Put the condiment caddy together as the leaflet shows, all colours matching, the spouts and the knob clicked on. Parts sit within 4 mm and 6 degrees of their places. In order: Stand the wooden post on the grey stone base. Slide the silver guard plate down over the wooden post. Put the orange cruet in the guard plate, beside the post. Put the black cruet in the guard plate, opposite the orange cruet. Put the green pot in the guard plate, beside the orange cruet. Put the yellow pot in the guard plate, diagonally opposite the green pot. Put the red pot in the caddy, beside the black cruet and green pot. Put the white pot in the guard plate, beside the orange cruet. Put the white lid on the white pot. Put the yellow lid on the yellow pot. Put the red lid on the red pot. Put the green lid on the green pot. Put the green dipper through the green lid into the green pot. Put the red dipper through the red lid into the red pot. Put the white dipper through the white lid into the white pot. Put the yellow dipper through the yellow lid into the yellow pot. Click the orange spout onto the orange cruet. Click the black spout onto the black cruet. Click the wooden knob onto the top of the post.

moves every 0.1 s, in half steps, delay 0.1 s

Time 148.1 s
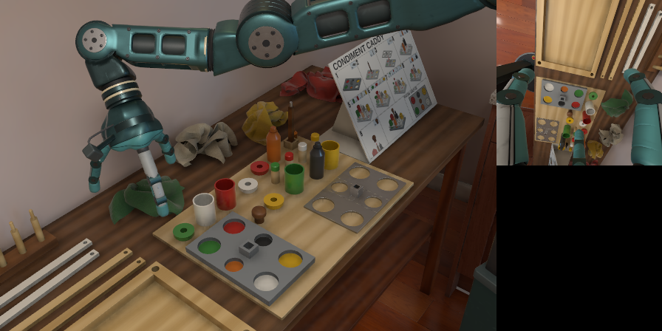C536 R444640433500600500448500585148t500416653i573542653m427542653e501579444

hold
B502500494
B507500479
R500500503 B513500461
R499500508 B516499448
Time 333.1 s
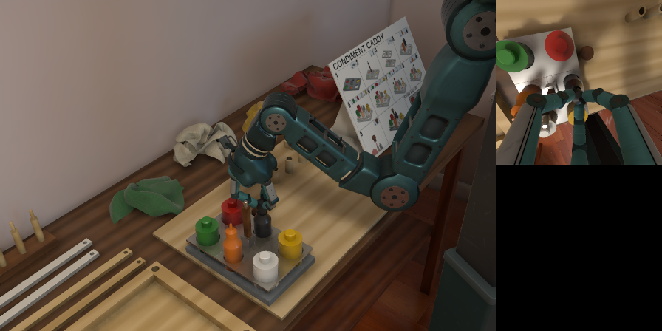C536 R495685472514597521598484511015t500483652i513507651m486508652e560662452

R498506496515500495500m512490492
R499512499m512490492
R501516501m512490493
R501516501m512490493
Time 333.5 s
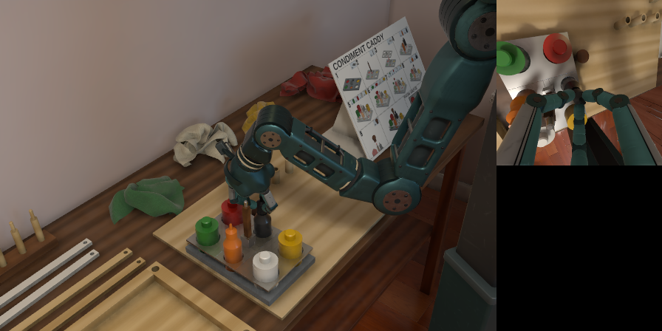C536 R495686472517593532597479509015t500483652i513507651m486508651e560662450

R500516500m512490493
R500516500m512490492
R501516499t499511494i488493493m513489491
R500520500500500500500t499513494i486492492m515488491
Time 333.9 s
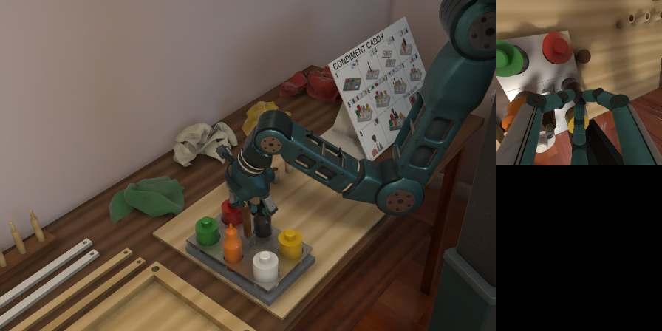C536 R495689472517593532597479509015t500483651i513507651m486508651e561662450

R501520501t499514493i484490490m516487489
Rt499515493i483490490m517487489
Rt500514493
hold
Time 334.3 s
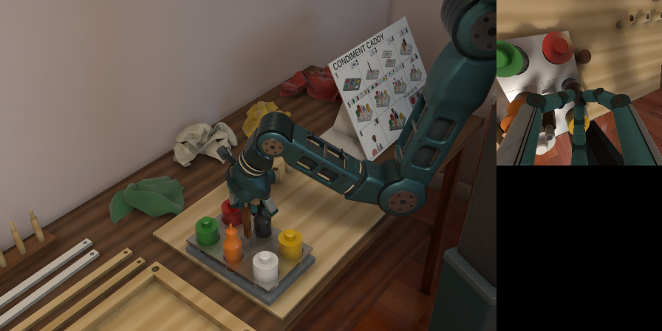C536 R495689472516593533598480509015t500484651i513508650m487508651e561662449

hold
R501504501
R501492501
R499492501
Rt500512494i486492491m516491490
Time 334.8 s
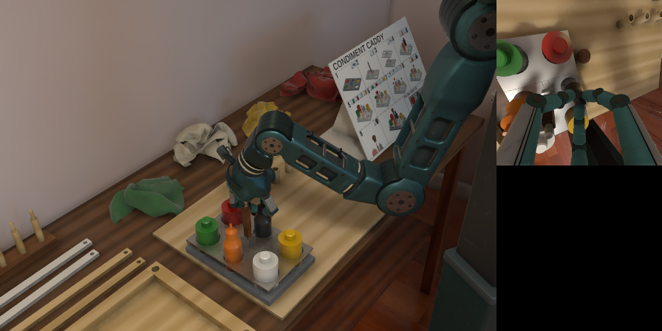C536 R495689472517593532597479509015t500484651i513507651m487508651e561662449

R501496499t500510496i489493494m513492493
hold
hold
Rt500510495
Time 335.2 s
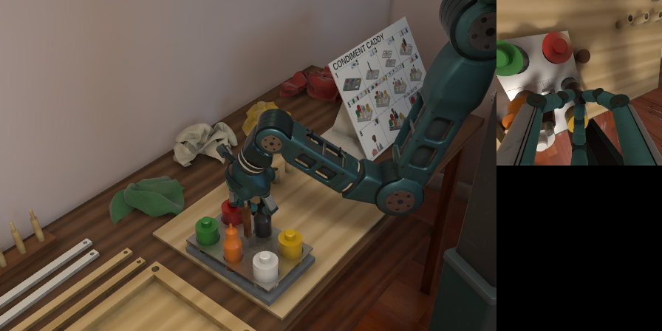C536 R495688472517593532597479509015t500483652i513507651m486508651e561662450

hold
hold
hold
R501502501t500508496i491495495m510494494
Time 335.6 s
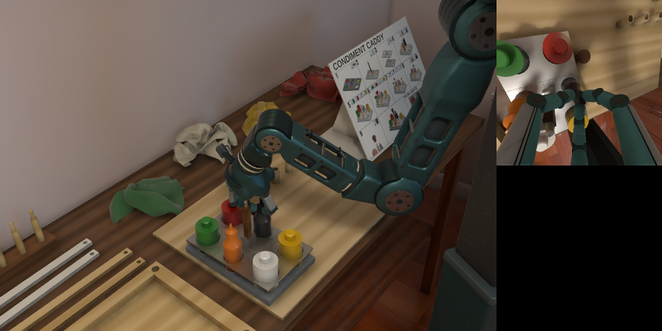C536 R495688472517593532597479509015t500483652i513507651m486508651e561662450

R501506501t500503499i497498499m504498499
R500504500t500499500i501500500m499500500
Rt500499500i501501500m499501500
R500498500t500498500i502501500m499501500
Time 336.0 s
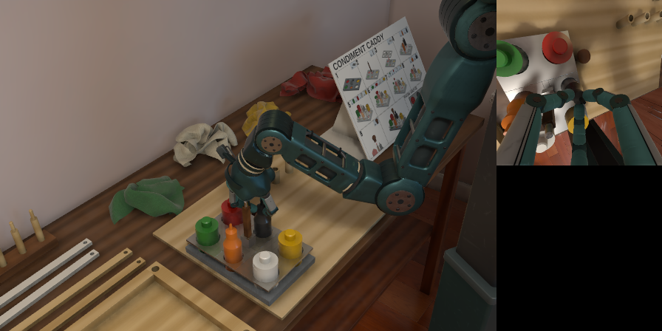C536 R495689472517593532597479509018t500482652i514508651m485509652e561662450

R501496501t500498500i502501500m498501500
R503482503493504505500t500494500i506503501m495503500
R506472508486510509500t500489500i511506501m490506500
R514478532479516514500t500485500i515508501m486508500
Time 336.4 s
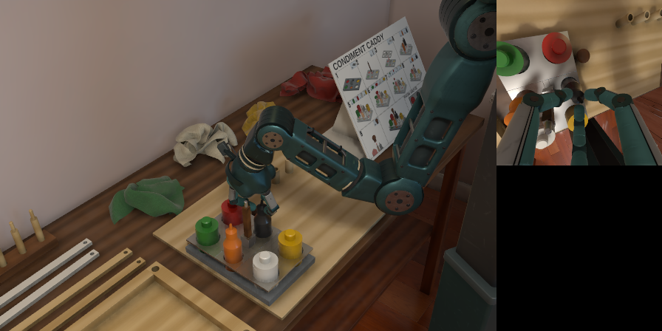C536 R495686472515594529598482508026t500477652i517510652m482510652e561662450

R522496556475520515500
R525520577472520515500
R518540584471520517500
R495562577472520518500i502501500
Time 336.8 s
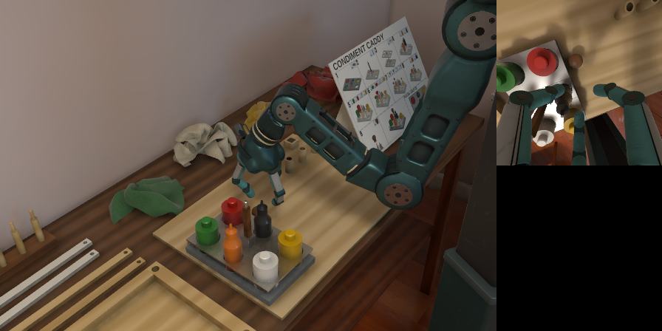C536 R499687484508599510600493497054t500464652i530517652m470518652e564662454

R473574559474520517500
R469570534478518515500
R478558515484514512500
R489534503493508507500
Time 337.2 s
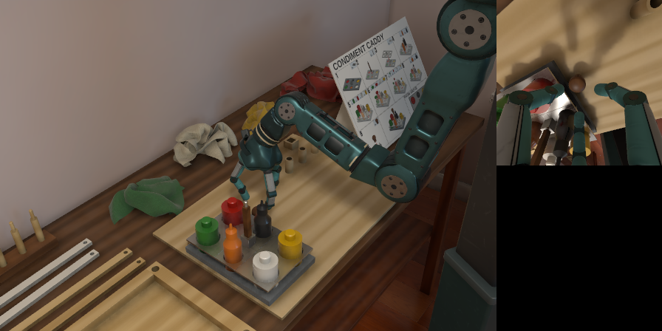C536 R495701494497600491599502484056t500464652i531518652m469518652e566662459

hold
R500502500
hold
hold
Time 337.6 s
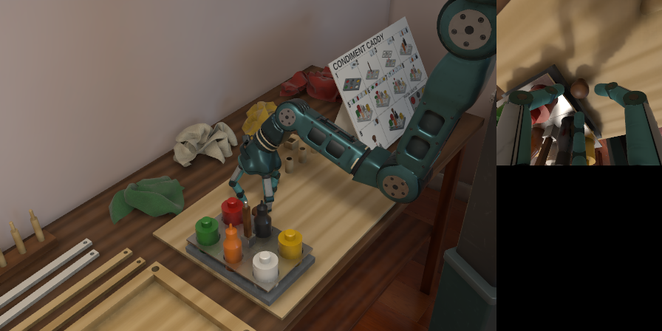C536 R494704494494599490598504481056t500464652i531518652m469518652e567662459

hold
R499518499t500502500i498499500m502499500
R499534499t500508500i493496500m507496500
R499534499t500511500i490494500m510494500
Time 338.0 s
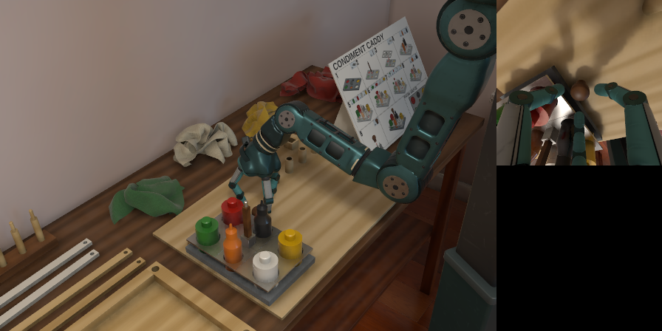C536 R494706494494599490598504482054t500465652i531518652m470517652e567662459

R500522500t500511500i490494500m510494500
Rt500502499i496498499m503498499
Rt500512495i484491493m515491493
R500500500t500504500i499500500m503498500
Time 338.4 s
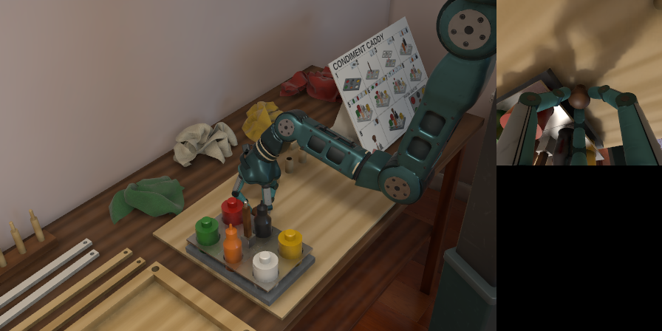C536 R494710494495599490598504482033t500476652i522513652m479512652e567663458

Rt500500501i498499500m502499500
Rt500511495i484490492m516491492
R500496500t500523487i470483480m530483479
R499476501t500527485i467481476m533481476
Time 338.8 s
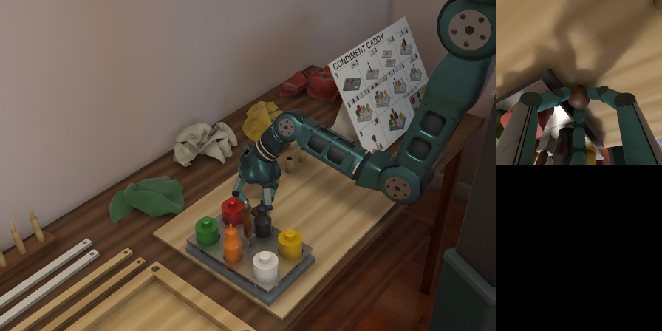C536 R494710494494599490598504482028t500477651i519511651m481511651e567663458

R499448499
R497418489499494501500t500526485i467481475m533481475
R495400473499488499500
R491392462500484500500
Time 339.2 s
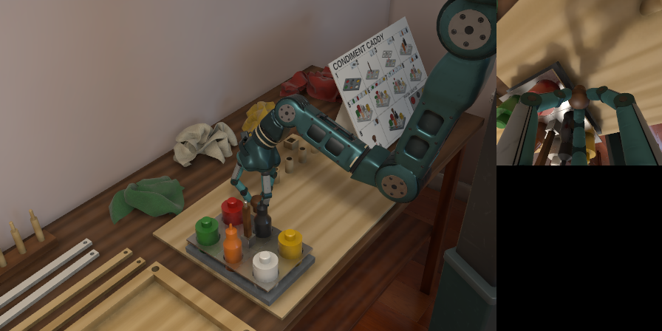C536 R493698492494599490599504484027t500478651i518511651m481511651e566662459

R488394451500482500500
R486404436499474499500
R484412423499468499500
R481420415499466499500
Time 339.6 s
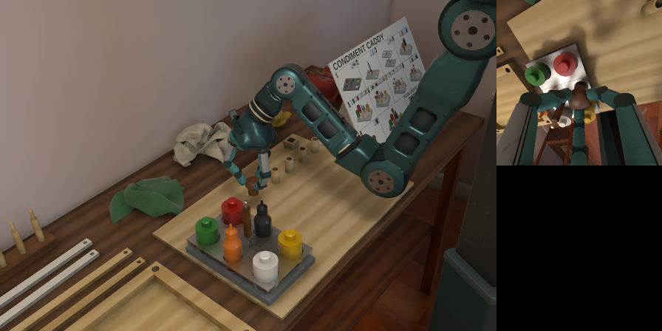C536 R491678481496599489600504499027t500478651i518511651m481511651e559660461

R479428416499468499500
R484462431499472499500
R489496450499478499500
R495510473
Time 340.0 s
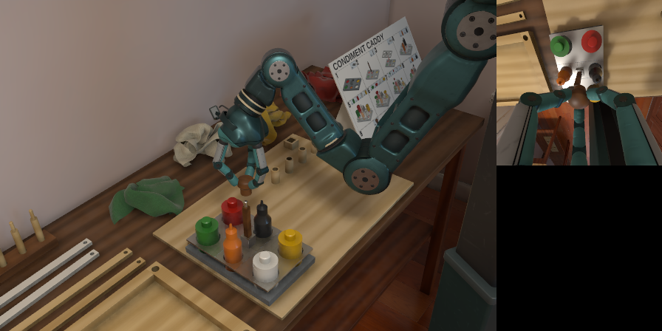C536 R488667466499599489598504520027t500478651i518511651m481511651e549657460

R498504490
hold
hold
hold
hold
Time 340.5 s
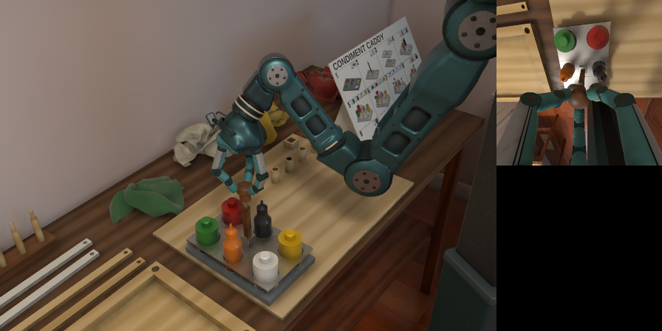C536 R487668463499599488597504523027t500478651i518511651m481511651e549657459

hold
R499502501503500500500
R499506501506500500500
R500512500
R500516500501500499500
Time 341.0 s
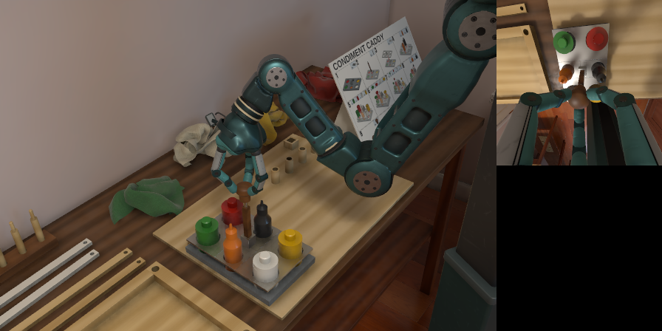C536 R487668464499600491597503523027t500478651i518511651m481511651e549657459

R500518500
R500520500
R500518500
R500516500
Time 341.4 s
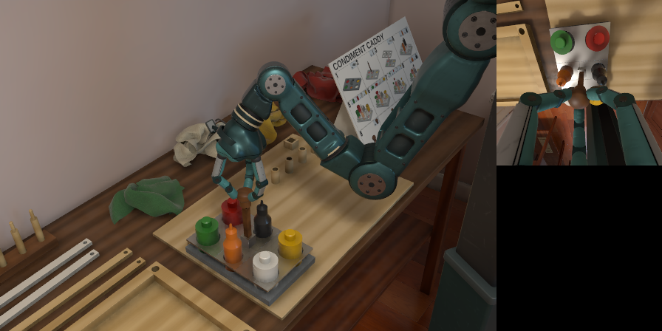C536 R487672464500600491597502523027t500478651i518511651m481511651e551658458

R503516500
R503520500
hold
hold
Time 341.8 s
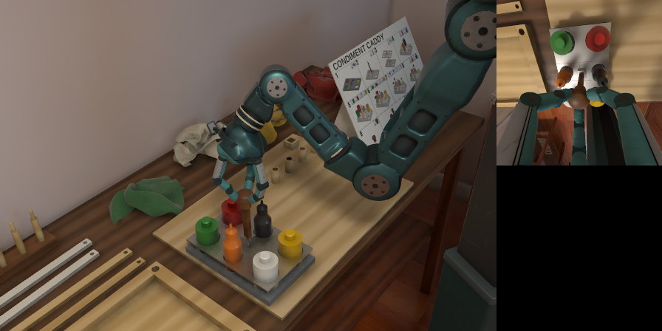C536 R487673464499600491597503523026t500478650i518510650m481511650e553659457

hold
R500504500
R500492500
R500492500
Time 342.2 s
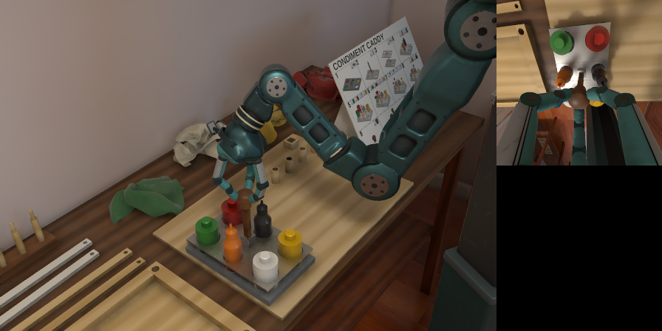C536 R487673464500600491597502523026t500478650i518510651m481511651e552659457

R500492500
hold
hold
hold
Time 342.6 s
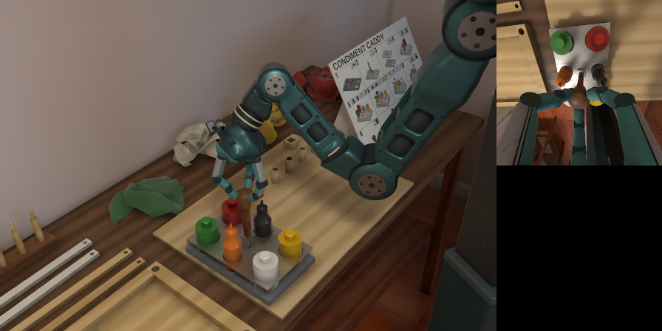C536 R487672464500600491597502523026t500478650i518510651m481511651e552658458

hold
R500500500t500520490i474485483m526485483
R500502500t500507497i490494496m510494496
Rt500499500i500500501m500500501
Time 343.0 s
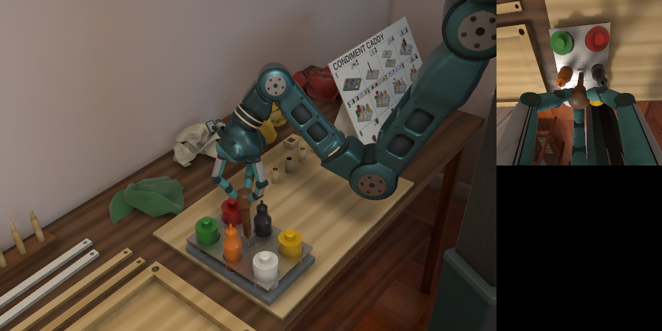C536 R487672464500600491597502523027t500478651i518511651m481511651e552658458

Rt500499500i501500500m499500500
R500496500t500499499i501501499m499501499
R500494500t500498500i501501499m499501499
R500476500504500501500t500494500i506503499m495503499
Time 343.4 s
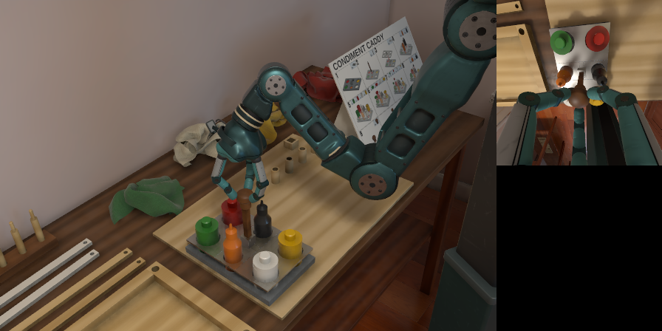C536 R487672464500600491597502523031t500476651i520512651m479512651e552658458

R499458501507500501500t500487502i512507501m489506501
R490448520508504500500t500482501i516509501m485509501
R478454542508508500500t500482501i517510501m484509501
R467466562508512500500
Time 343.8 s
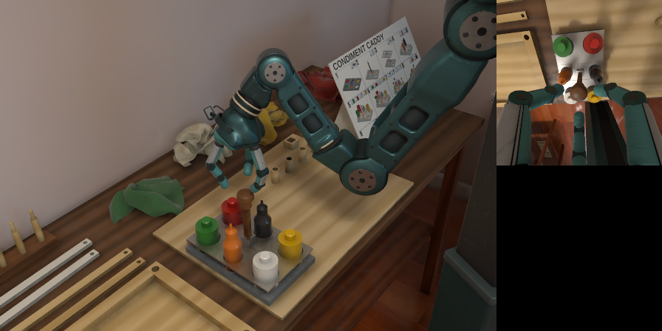C536 R486664466499600496598502521060t500461652i532519652m468519652e547656459

R462478571507514498500m493504500
R461482575506514500500
R461482573503514500500
R467484562503512500500
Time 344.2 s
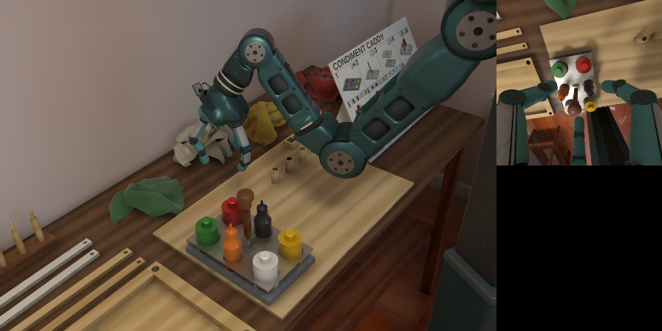C536 R478659481500600500599500512079t500452652i541524652m459524652e538650465

R475488551501510501500
R487494529
R495498512500502500500
hold
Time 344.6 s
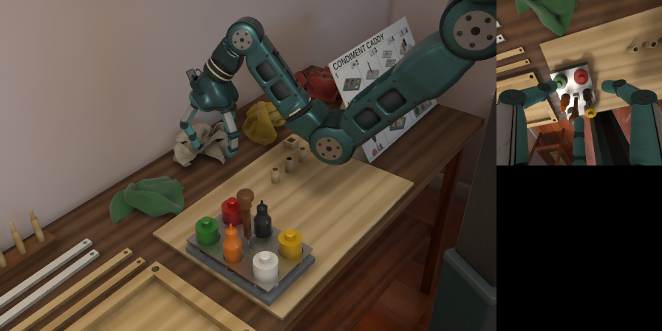C536 R473657490500600500600500506079t500452652i542524652m459524652e534646471

hold
hold
hold
hold
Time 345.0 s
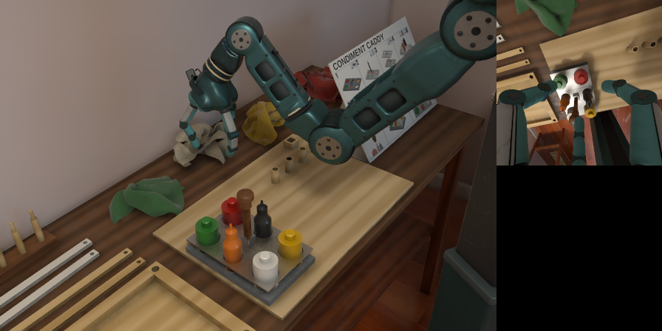C536 R473657490500600500600500506079t500452652i542524652m459524652e534645471

hold
hold
hold
hold
